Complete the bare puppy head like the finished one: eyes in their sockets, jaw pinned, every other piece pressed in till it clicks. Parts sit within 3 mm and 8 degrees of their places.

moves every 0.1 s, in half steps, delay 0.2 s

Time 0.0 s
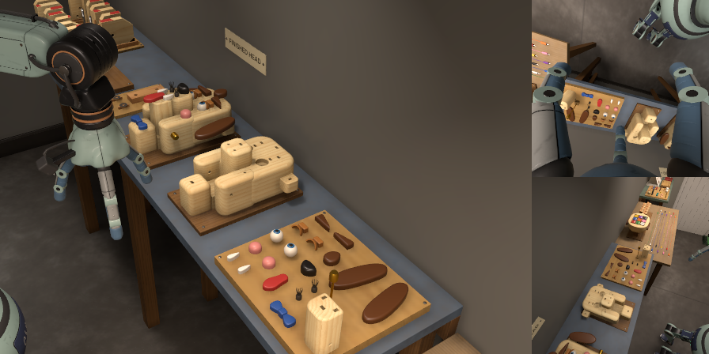C536 R437660442501600500465500594142t500418647i571541647m429541647e355606469

hold
B504498501
B513494503
B526488506
B538482509
B547478511
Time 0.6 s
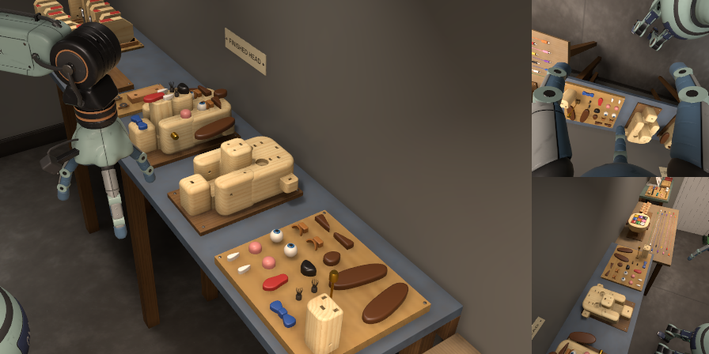C536 R440660443501600500465500594142t500418647i571541647m429541647e358606468

B553475512
B554474512
B551476512
B546478511
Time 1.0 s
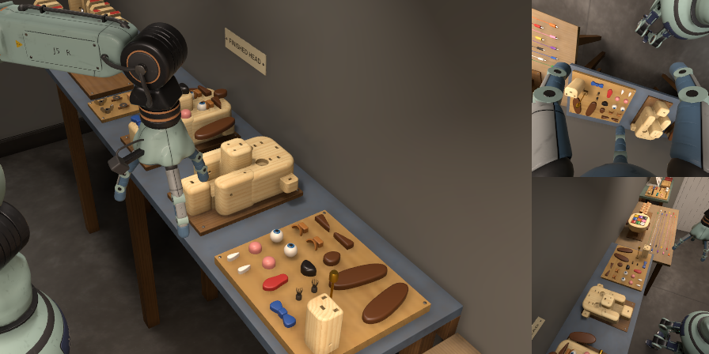C536 R466660444501600500462500592142t500418647i571541647m429541647e379606467

B537482509
B527487506
B514494503
hold
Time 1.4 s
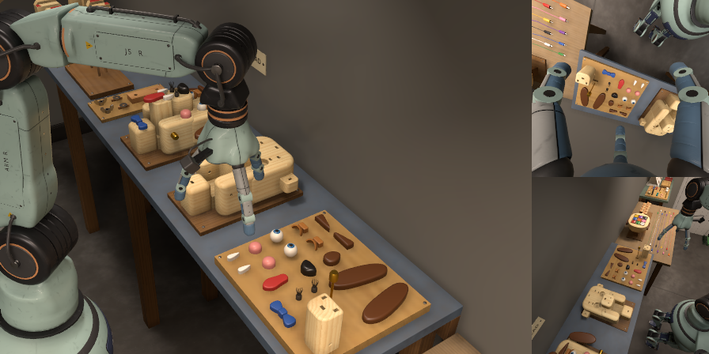C536 R488660445500600500459500591142t500418647i571541647m429541647e402606466

hold
hold
hold
hold
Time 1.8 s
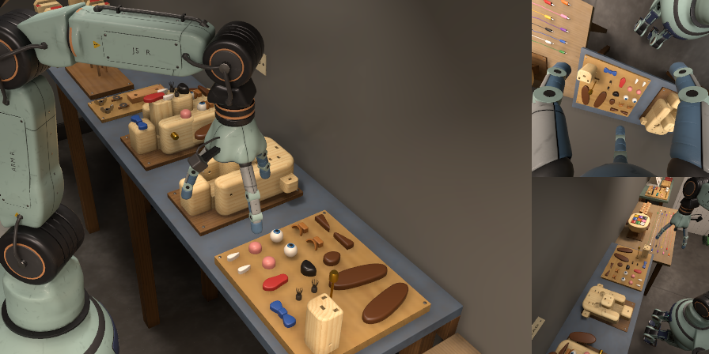C536 R489660446501600500459500591142t500418647i571541647m429541647e406606466

hold
hold
hold
hold
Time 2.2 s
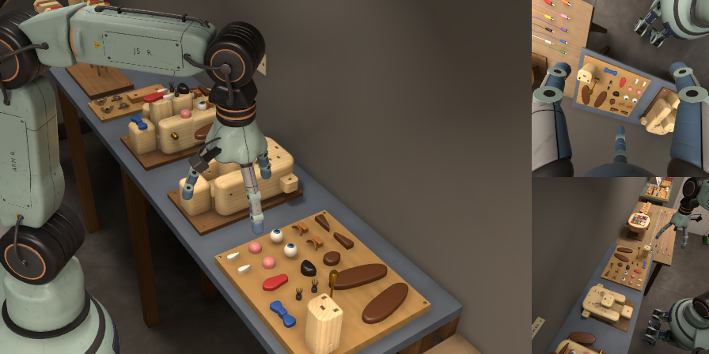C536 R489660446501600500459500591142t500418647i571541647m429541647e406606466

R503506507t500505500i495497500m505497500
R507514516t500512500i490494500m510494500
R515526528i490494500m510494500
R519536538500498500500t500510499i491495499m509495499
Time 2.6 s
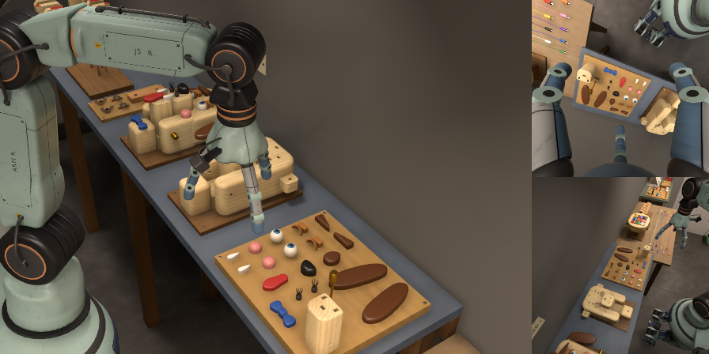C536 R490661447501600500459500591142t500421647i568539647m432539647e406606466

R520538541t500507500i491495500m509495500
R521540543500496500500t500506500i490495500m510495500
R521540543t500505500i490494500m510494500
R521538543502498499500t500506500i490494500m510494500
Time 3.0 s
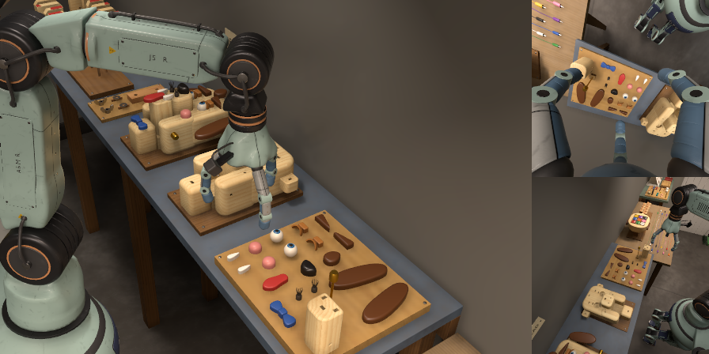C536 R494669455500600500458500591114t500434647i556532647m444532647e408606465

R521538543502496499500t500507500i490494500m510494500
R521538543t500508500i490494500m510494500
R521540543500498500500t500508500i490494500m510494500
R521540543500496500500t500509500i490494500m510494500
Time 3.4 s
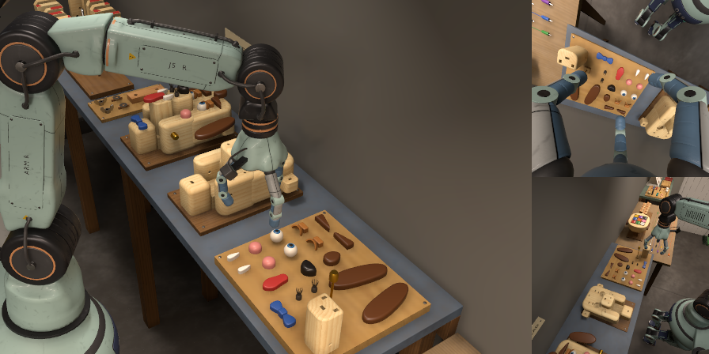C536 R499677464500600500455500589091t500441647i544525647m456525647e413607464

R519540542t500509500i489494500m511494500
R519540542502498499500t500509500i489494500m511494500
R520540541502496499500t500512500i489494500m511494500
R520542541t500512500i495497500m505497500
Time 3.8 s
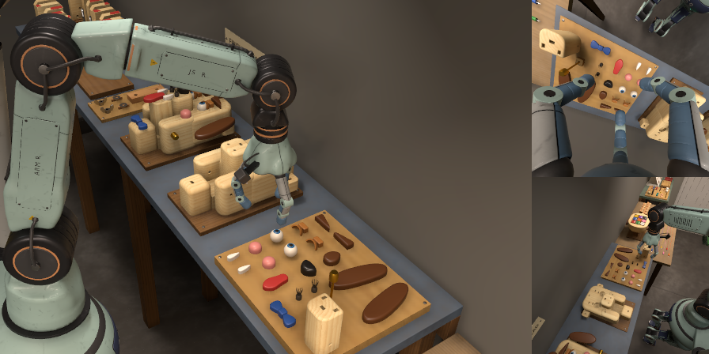C536 R504686474500600500453500588066t500452647i533519647m467519647e419608465

R520542541502496499500t500512500i496497500m504497500
R520542541t500512500
R520542539499498498500t500507498i488493496m512493496
R519544538500496500500t500504500i499500500m501500500
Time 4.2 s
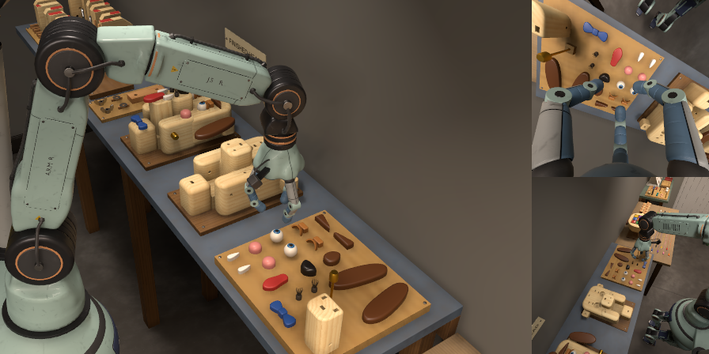C536 R509695483500600500451500587045t500466647i525514647m475514647e426610467

R518546536t500509497i488494495m512494495
R517548534502498499500t500502501i505503502m495503502
R514550531502496499500i504502501m496502501
R513552529500496500500
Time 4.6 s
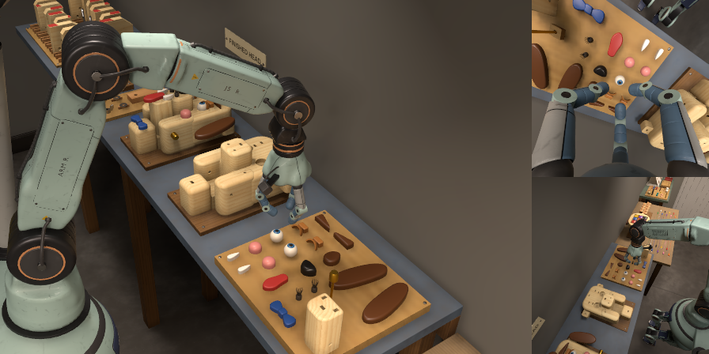C536 R513705491500600500449500586028t500475645i517510645m483510645e434613470

R511554526
R510556522499498498500t500499500
R506556515
R504556509502498499500
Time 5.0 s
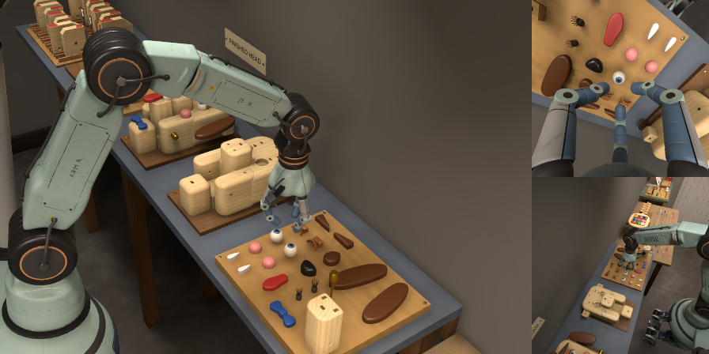C536 R516717497500600500447500585037t500474647i523513646m477513646e441617474

R502544505
R500528500
R499514498
hold
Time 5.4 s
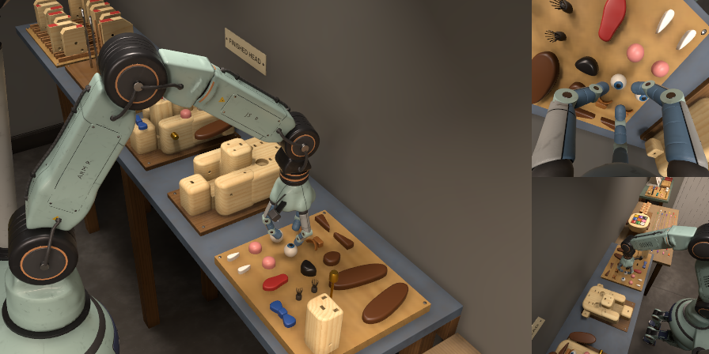C536 R517728499500600500446500584038t500473647i523513646m477513646e447620476

hold
hold
R502510499
R505522498
R505528498
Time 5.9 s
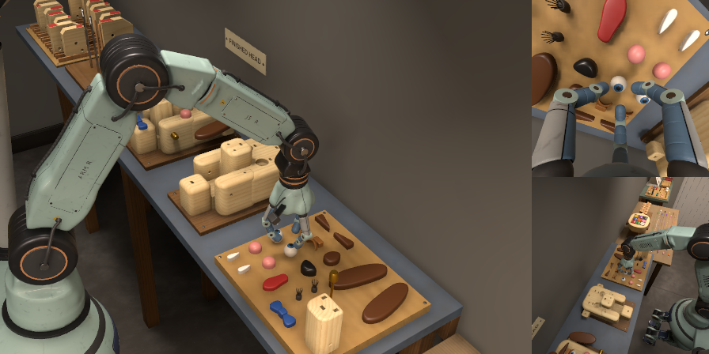C536 R517729499501600501446500584038t500473647i523513646m477513646e447621477

R502526499t500505500i496498500m504498500
R499520498
R499512498t500505500m504498500
R500506500t500505500i496498500m504498500
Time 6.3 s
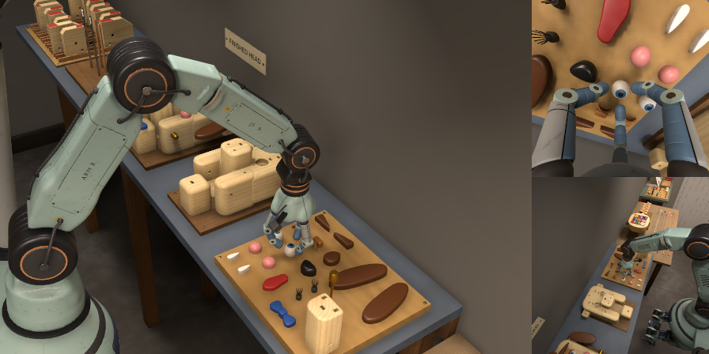C536 R518734498500600501446500584037t500474647i523513646m477513646e450623477

Rt500505500i496498500m504498500
Rt500505500i496498500m504498500
Rt500501500i500499500m501500500
Rt500506497i493495496m507496496
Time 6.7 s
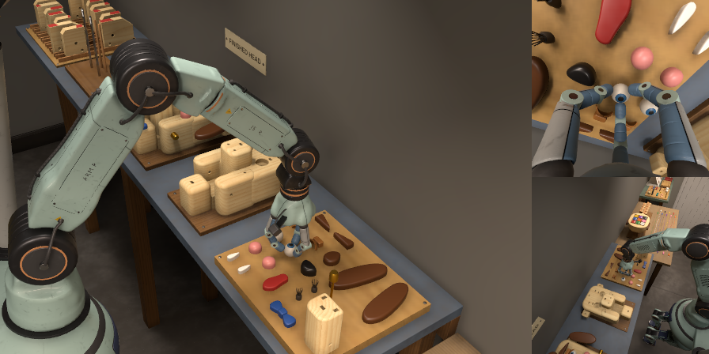C536 R518736498501600501446500584026t500480647i518511647m482511647e451623478

Rt500511494i485491492m514491492
R500498500t500516492i480489489m519489489
R500492500
R500482500t500514493m517490490
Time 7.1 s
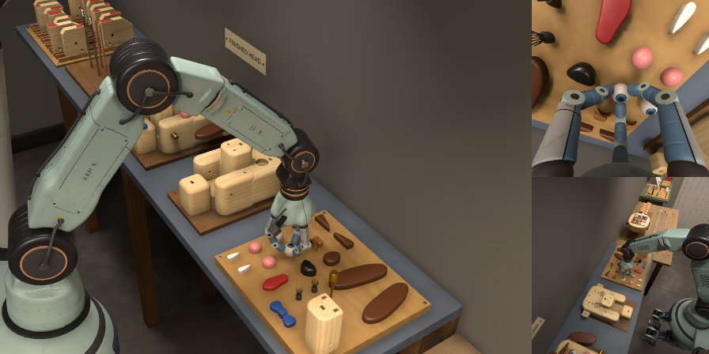C536 R518736498501600501446500584023t500481646i517510646m484510646e451623478

R499466503
R498452505
R493434518
R489422533t500509496i487493493m512494494
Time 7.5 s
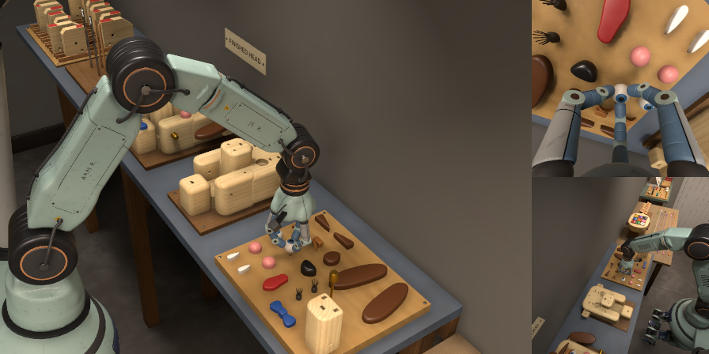C536 R518732499501600501446500584021t500482646i517510646m484509646e449622477

R483422551
R478428564t500511495i486491492m514493493
R476434574t500512494i484490491m516491491
R472444580t500514493i482489489m517490490
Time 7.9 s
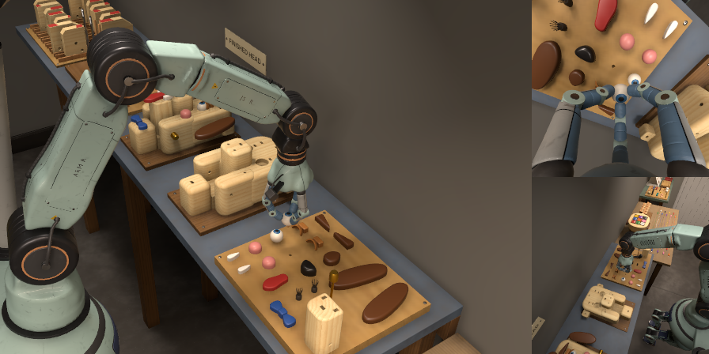C536 R515716506501600501446500584022t500482646i517510646m484509646e442618477

R470452585
R469458588500502500500
R468466591i482490490
R467472593
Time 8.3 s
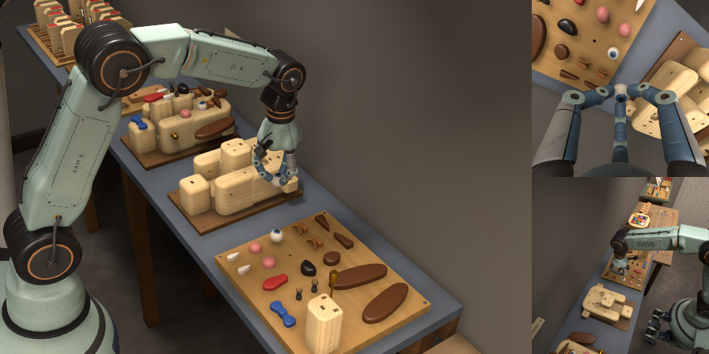C536 R509703523501600500446500584021t500482646i517510646m484509646e438617481

R468480595
R467488593
R466498596
R468506595
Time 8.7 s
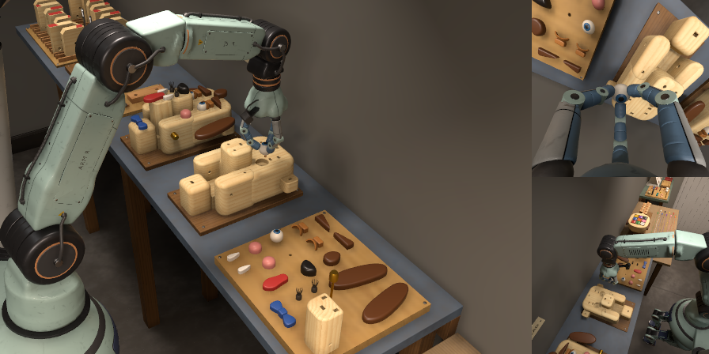C536 R503697544501600500447501585021t500482646i517510646m484509646e438619488

R468516591
R472528580
R479538557
R489542533
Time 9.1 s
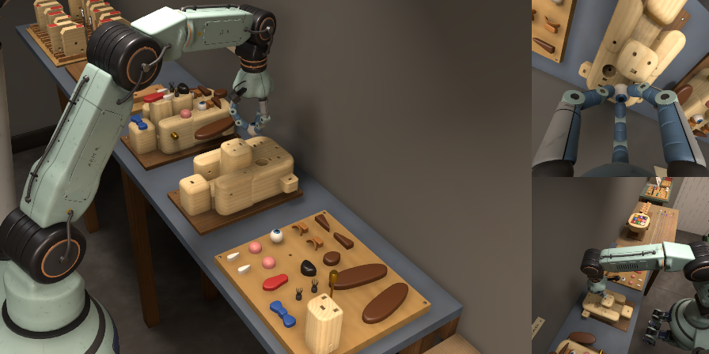C536 R496698564501600500447501585021t500482646i517510646m484509646e439625500

R495534513
R499526503
R500512500
hold
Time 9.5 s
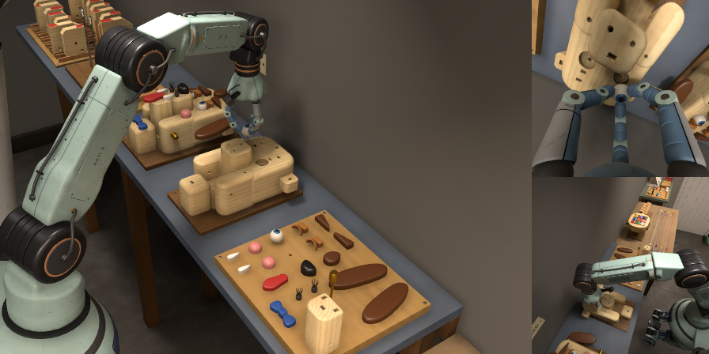C536 R493706573500600500447500585021t500482646i517510646m484509646e441629506

hold
R499514498m518491491
R498528496
R498534496
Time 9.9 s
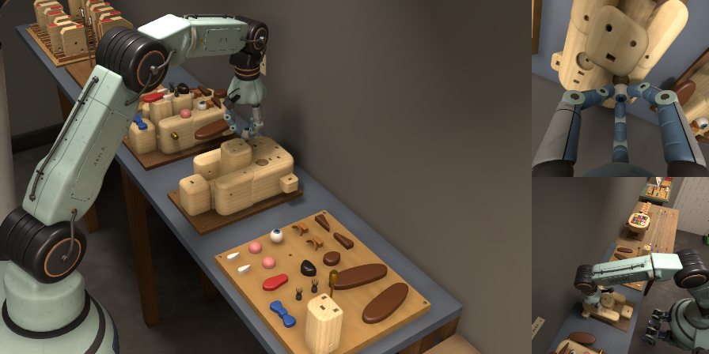C536 R493707573500600500447500585021t500482646i517510646m484509646e441630506

R499532498
R501522497
R502510499
R500506500
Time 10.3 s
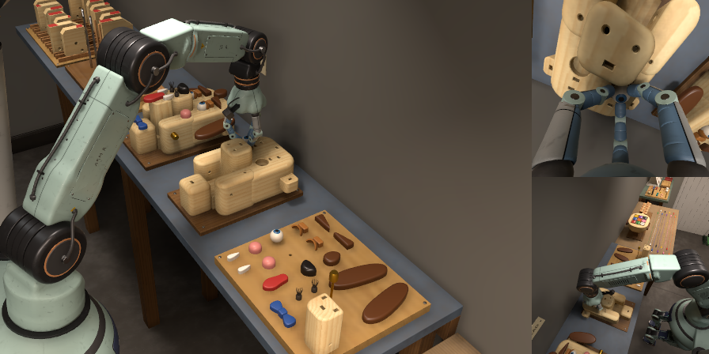C536 R492714573500600500447500585021t500482646i517510646m484509646e441630506

R501504502
R499504503
R498504501
R500508500
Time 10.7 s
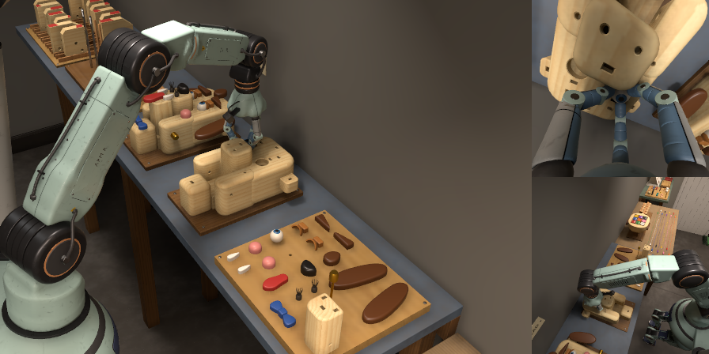C536 R492716573500600500447500585021t500482646i517510646m484509646e442631507

R502510499
R500508500
hold
R500502500
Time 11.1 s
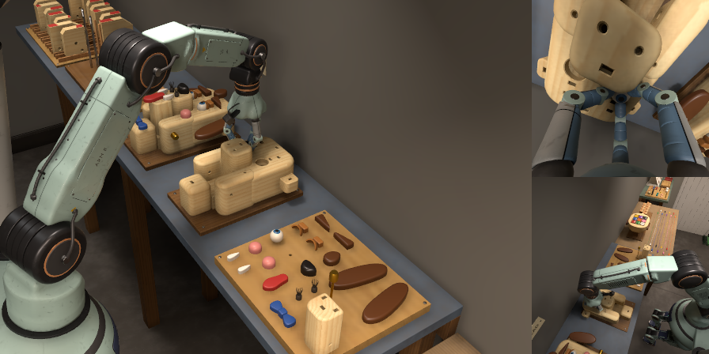C536 R492717573500600500447500585021t500482646i517510646m484509646e442631507

hold
Rt500510496i486492493m514493493
Rt500503499i495497498m505498498
R500500500t500499500i501500500m499500500
Rt500497500i503502500m497502500
